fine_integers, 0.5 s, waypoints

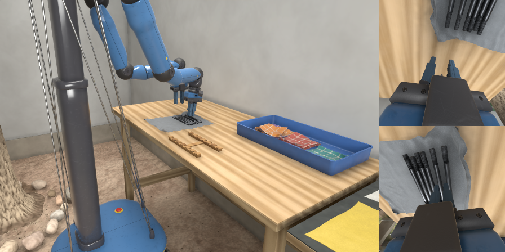R 498 19 36, -14 0 -99, 99 -1 -14, 10. L 514 175 71, 0 1 -100, -100 1 0, 31. Base. Camera -340 -1231 478, 52 79 -32, 84 -55 1
49838,1868,3634,-21626,-21399,1475,997,51364,17525,7114,-22087,22269,75,3085,0,0,0

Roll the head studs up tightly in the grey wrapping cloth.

47127,1969,3585,-21994,-21751,759,4422,51360,17460,7112,-22094,22258,104,3085,-3,7,5
